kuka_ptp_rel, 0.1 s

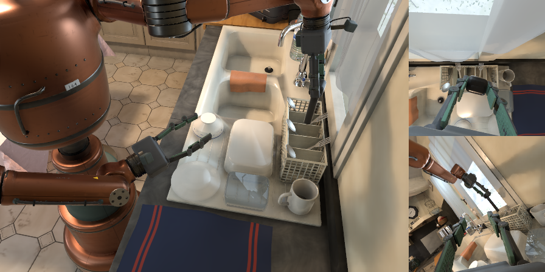R joints 78 20 -94 75 -124 -38 -132, 492 297 261, 3 98 18, 92 4 -38, 60. L joints 104 23 111 86 88 78 121, 587 654 323, 23 13 -96, 49 -87 0, 49. Torso joints 545. Camera 1014 -28 882, -57 38 -73, 56 83 0

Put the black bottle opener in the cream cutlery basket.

L: PTP_REL {A1 -0.90, A2 -0.05, A3 0.80, A4 0.03, A5 0.72, A6 -0.60, A7 -0.01}
L: GRIP(39.8)
